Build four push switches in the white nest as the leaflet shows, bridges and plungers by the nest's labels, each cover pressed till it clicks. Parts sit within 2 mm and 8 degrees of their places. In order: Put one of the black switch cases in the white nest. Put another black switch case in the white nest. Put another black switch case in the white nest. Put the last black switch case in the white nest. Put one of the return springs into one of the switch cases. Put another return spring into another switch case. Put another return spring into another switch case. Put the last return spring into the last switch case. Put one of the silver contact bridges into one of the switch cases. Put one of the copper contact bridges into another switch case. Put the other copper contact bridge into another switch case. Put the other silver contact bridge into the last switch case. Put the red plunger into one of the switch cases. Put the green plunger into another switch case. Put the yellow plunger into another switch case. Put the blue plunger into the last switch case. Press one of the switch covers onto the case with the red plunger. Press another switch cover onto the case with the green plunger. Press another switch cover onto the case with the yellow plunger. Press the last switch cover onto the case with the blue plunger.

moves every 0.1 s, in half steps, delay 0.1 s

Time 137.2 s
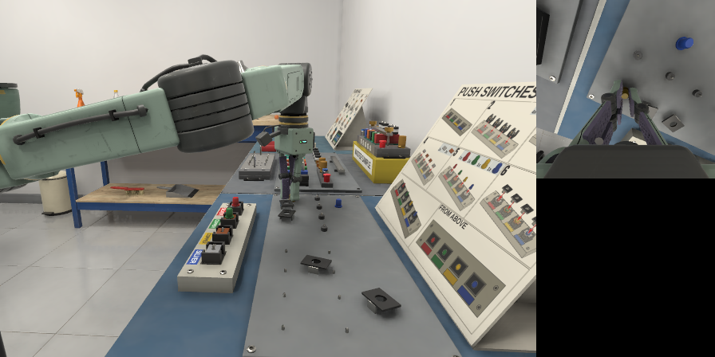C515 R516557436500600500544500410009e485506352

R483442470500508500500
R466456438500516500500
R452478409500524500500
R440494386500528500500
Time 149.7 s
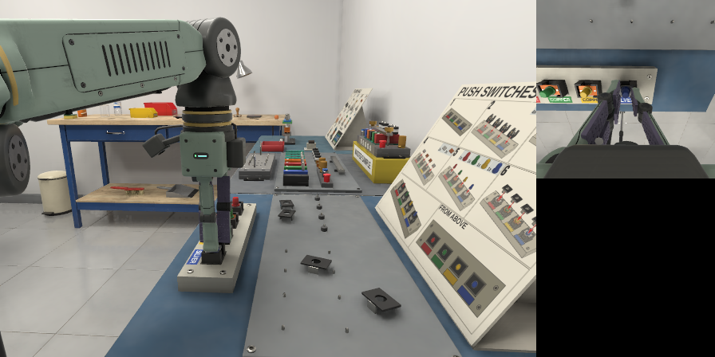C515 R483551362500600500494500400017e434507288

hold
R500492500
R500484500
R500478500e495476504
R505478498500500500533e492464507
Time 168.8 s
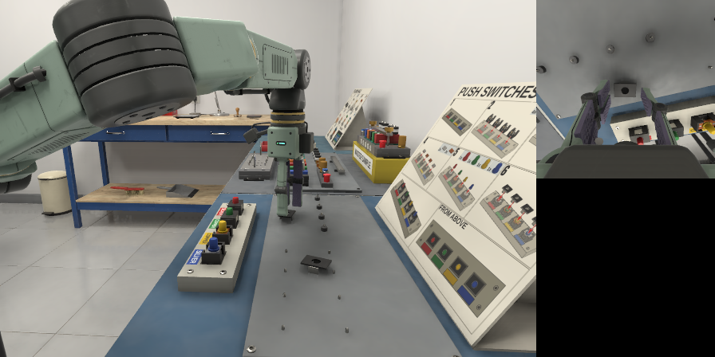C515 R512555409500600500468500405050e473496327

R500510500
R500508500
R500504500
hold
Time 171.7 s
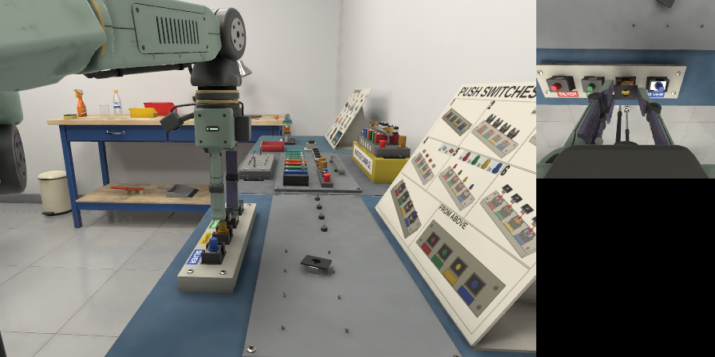C515 R484545378500600500494500400037e446497297

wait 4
R498504499
R497510501500502500500
R499514502
R500516500
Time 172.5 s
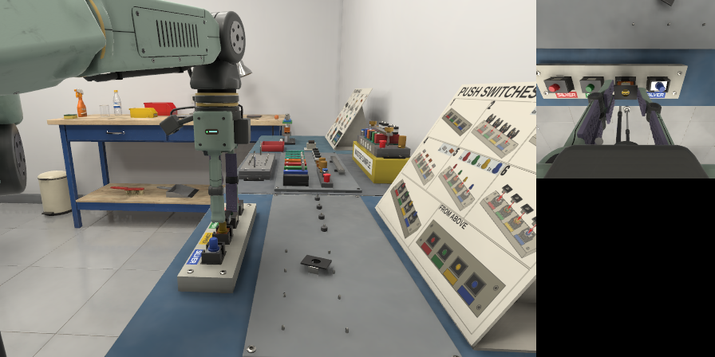C515 R484546378500600500493500400037e446498297

R500518500
R500518500
R500516500
R500512500
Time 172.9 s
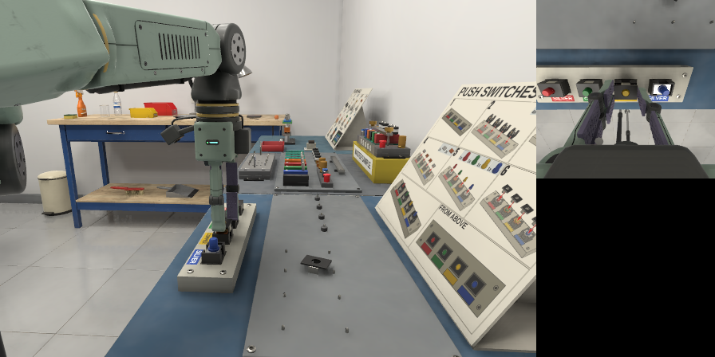C515 R484550378500600500493500400037e446499297

R500510500
R500508500
R500506500
R500506500
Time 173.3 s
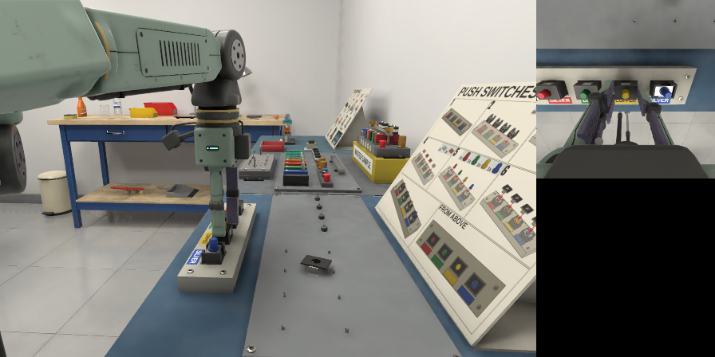C515 R484552378500600500493500400037e446500297

R500506500
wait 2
R500504500
R500502500500500500514
R500500500500500500510
hold
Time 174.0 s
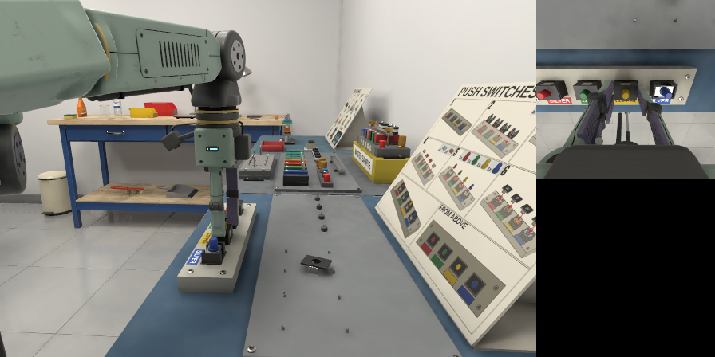C515 R484552378500600500493500400038e446500297

hold
R500500500
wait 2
R500492500
R500484500
R500476500
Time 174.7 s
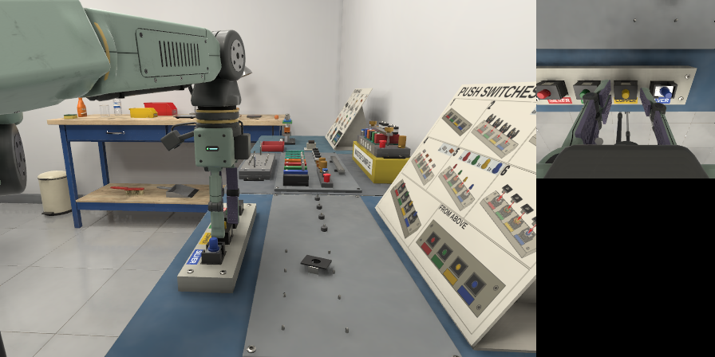C515 R484551378500600500493500400047e446500297

R503474499500504500503
R510482494500518500500
R522492489500534500500
R536500481500556500500
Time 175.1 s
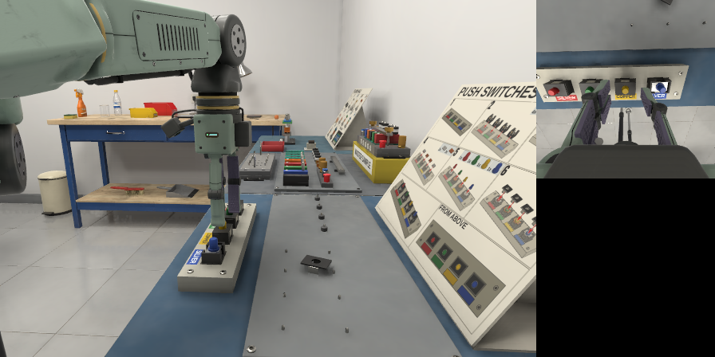C515 R485547378500600500488500401050e446498297

R549502475500576500500e488470505
R556502470500590500500
R558502470500590500500e504498505
R558506470500592500500e511512501
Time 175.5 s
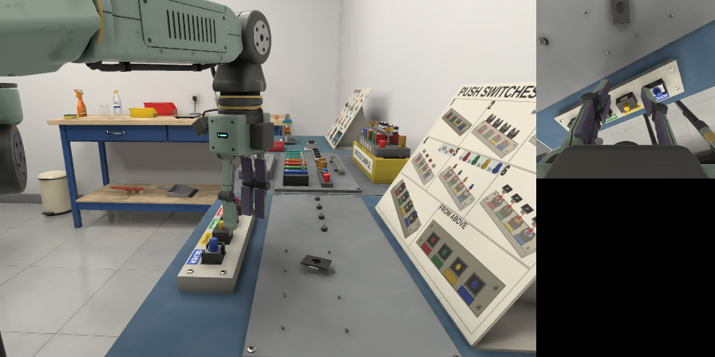C515 R493547373500600500448500415050e444492298

R559512469501594498500
R557516468499592497500e511508504
R558520470498594499500e518516505
R557522472500590500500e518510508
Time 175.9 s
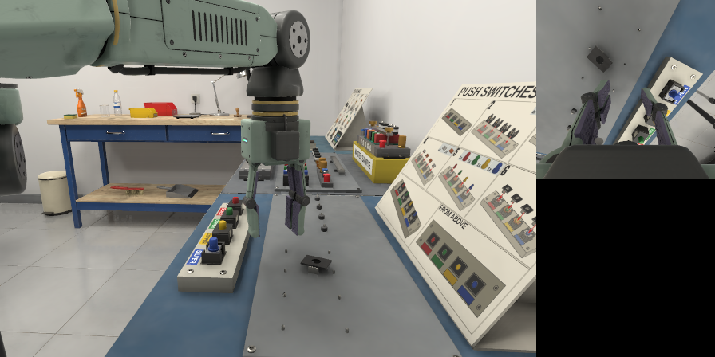C515 R506549366500600500404500474050e446494299

R554522473498586499500
R542518478499568497500
R529514484499546497500
R516508493501524498500
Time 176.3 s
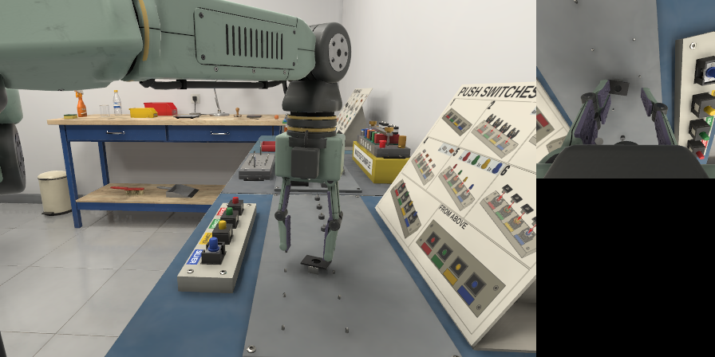C515 R517553361499600500406499533050e450495301

R506504497500510500500
hold
hold
hold
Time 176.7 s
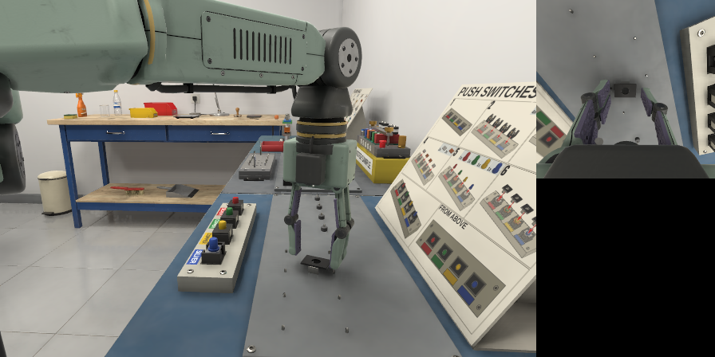C515 R519554359499600500410499543050e450495301

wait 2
R500504500
R500508500
R500510500
R500510500
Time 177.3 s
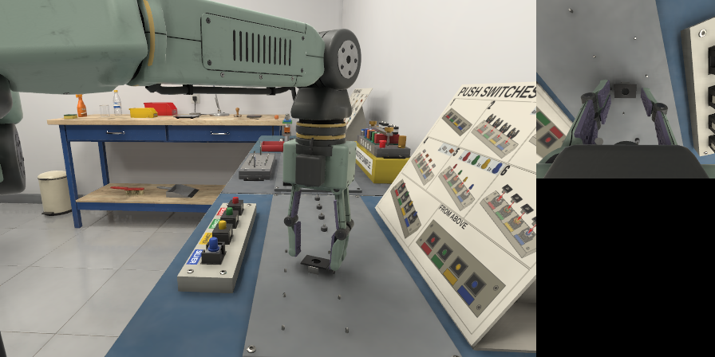C515 R519555359499600500410499543050e450495301

R500508500
hold
hold
R500500500500500500474
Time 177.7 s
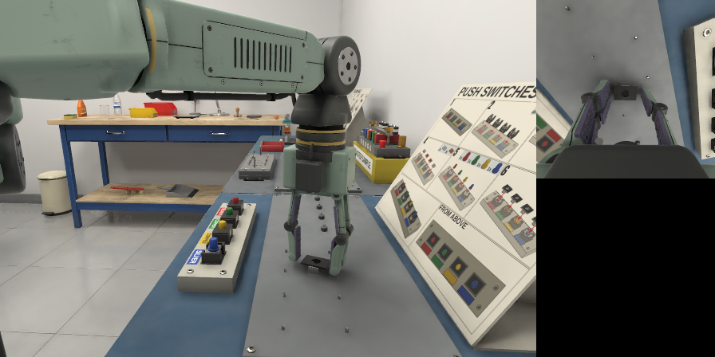C515 R519557359499600500410499543050e450496301

hold
hold
hold
hold
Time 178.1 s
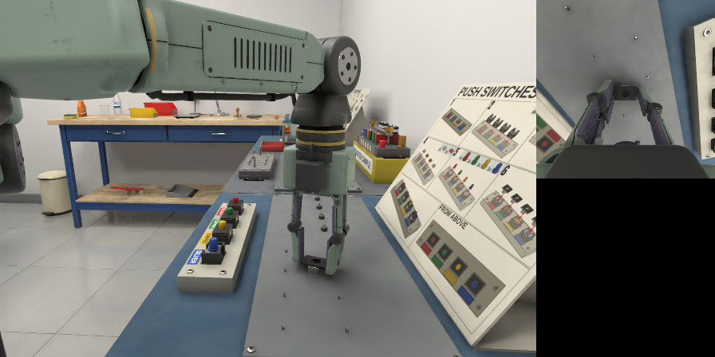C515 R519557359499600500410499543038e450496301

hold
hold
hold
hold
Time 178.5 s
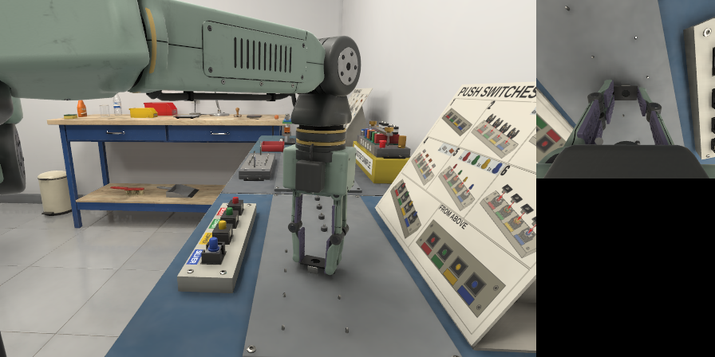C515 R519557359499600500410499543037e450496301

hold
R499488502500498500500
R495474502500492500500
R484448500500476500500
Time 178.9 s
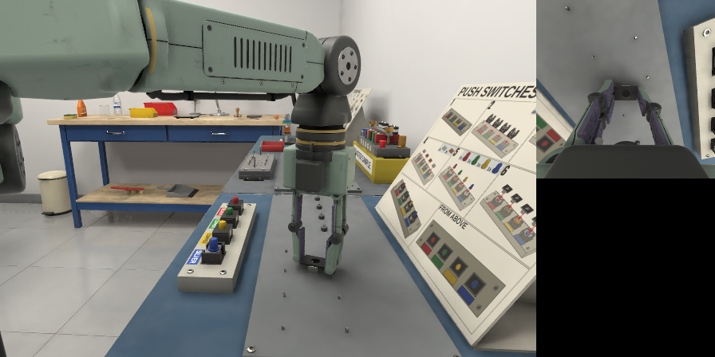C515 R519556360499600500410499543037e450496301

R471434502500458500500
R459444504500436500500
R448468503500420500500
R444488501499412502500
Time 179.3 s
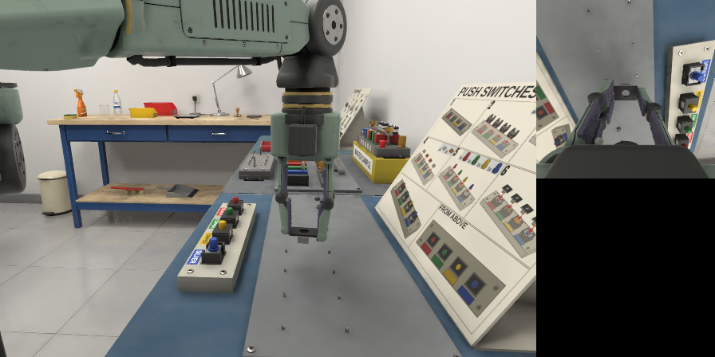C515 R514545360500600500401500515037e447493300

R443498503499412502500
R442502504499410502500
R443504503501412503500
R443504503501412503500e477520480
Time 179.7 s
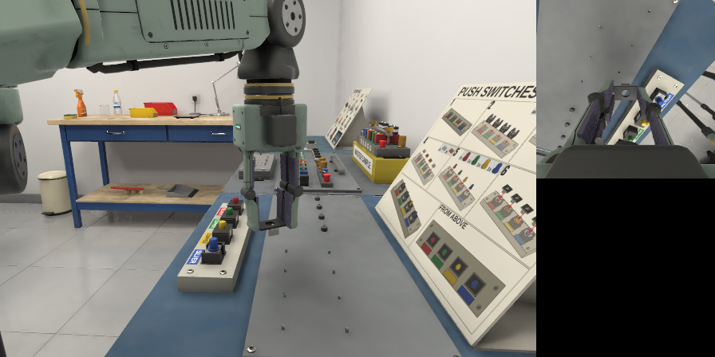C515 R502543361501600500412500453037e442498295

R443506503499414502500e470502483
R445506504499414502500e474504485
R448506503502418501500e468496487
R460506503502436501500e474496490
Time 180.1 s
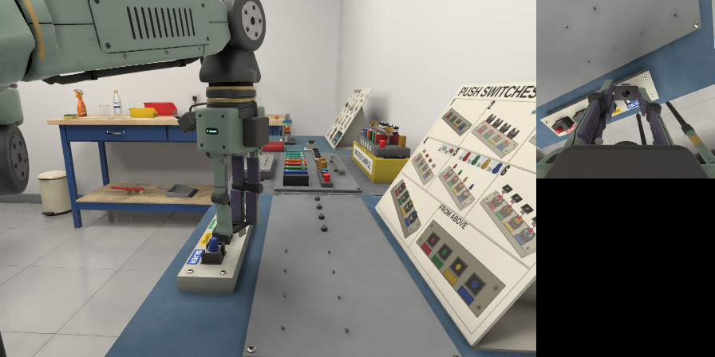C515 R490544361500600499458500409037e436501291

R471502502500456500500e484504491
R485502503499476502500
R493502501499490502500
hold
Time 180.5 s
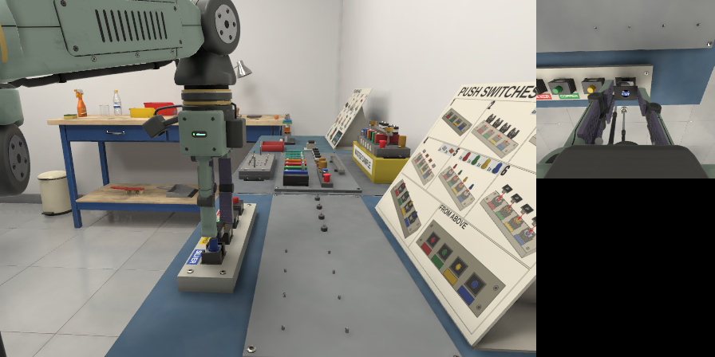C515 R483545362500600500492500400037e433501289

R500500500
hold
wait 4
R500504500
R501510498500498500500
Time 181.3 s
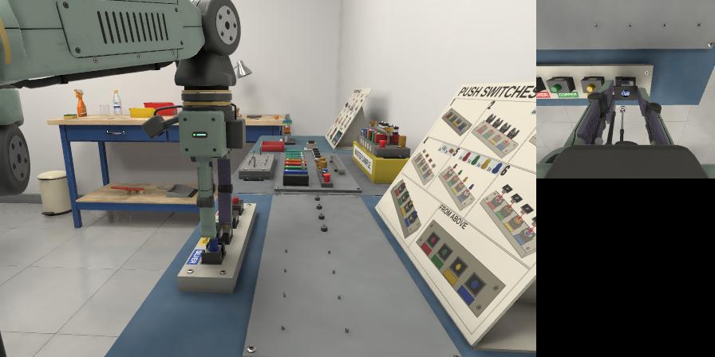C515 R483545362500600500493500400037e433501289

R501514498
R500518500
R500518500
R500518500
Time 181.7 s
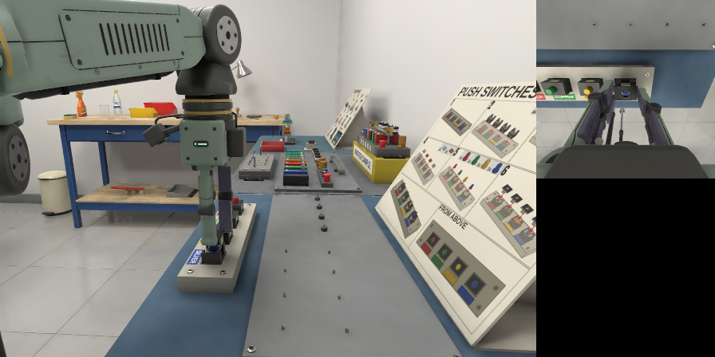C515 R483548362500600500493500400037e433503289

R500514500
R500512500
R500510500
R500510500
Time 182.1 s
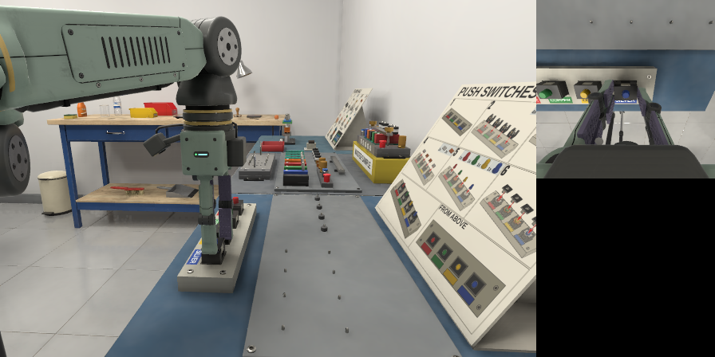C515 R483551362500600500493500400037e433504288

R500508500
hold
R500506500
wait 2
R500504500
R500502500502500501514
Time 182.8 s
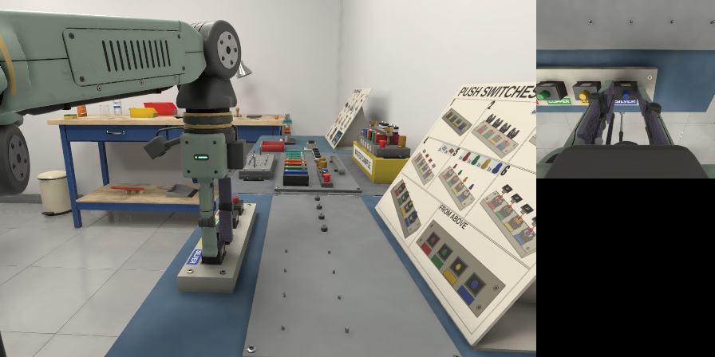C515 R483552362500600499493499400037e433504288

R500500500502500501510
hold
hold
hold
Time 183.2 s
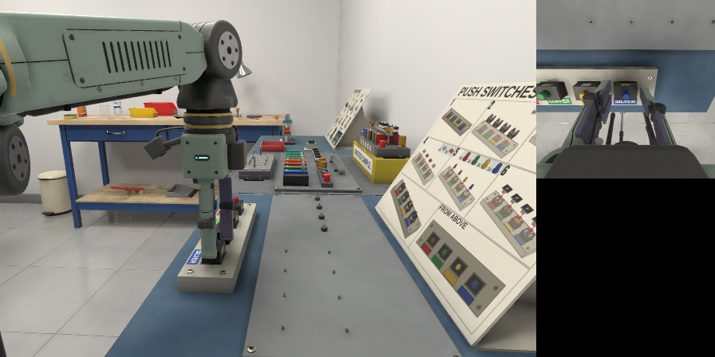C515 R483552362500600500493500400047e433505288

hold
R500494500
R500484500500500500528
R500460500
R498436499
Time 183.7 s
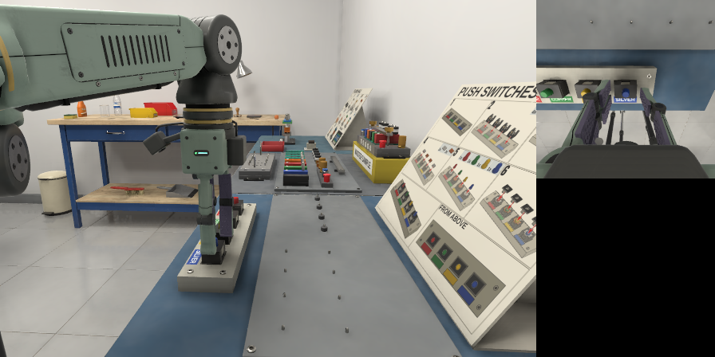C515 R483550362499600500493500400047e433504288

R491414500
R483404502e489450512
R473408503e482450511
R467424502
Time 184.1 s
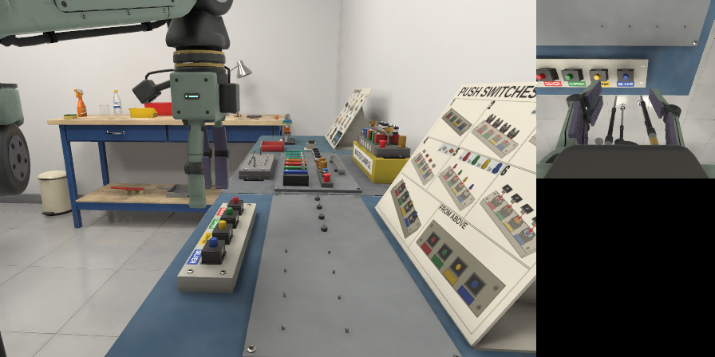C515 R481531362500600500493500400075e432496290

R474450501
R483474502
R493492501
hold
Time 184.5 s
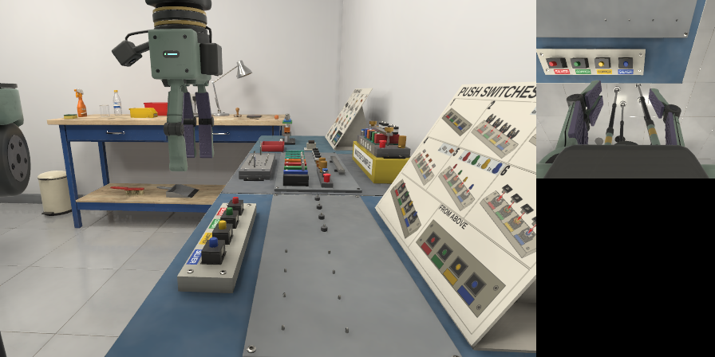C515 R476522362500600500493500400075e429491291

R500500500
hold
hold
hold
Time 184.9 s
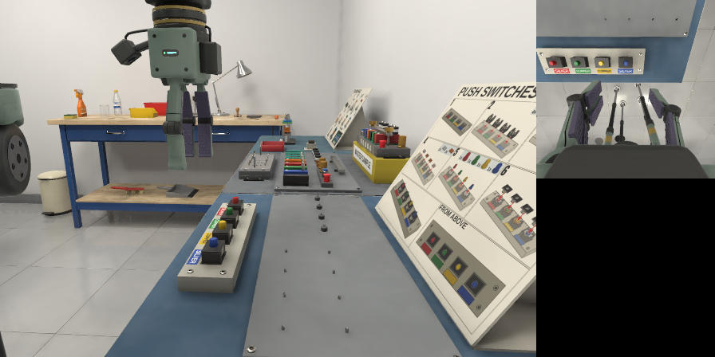C515 R476522362500600500493500400075e429491291

hold
hold
hold
hold
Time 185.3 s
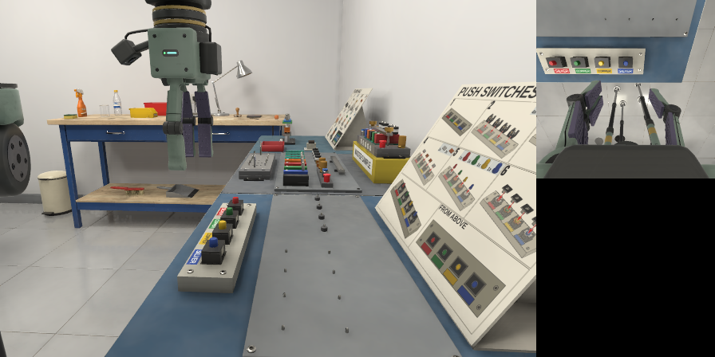C515 R476522362500600500493500400075e429491291

done
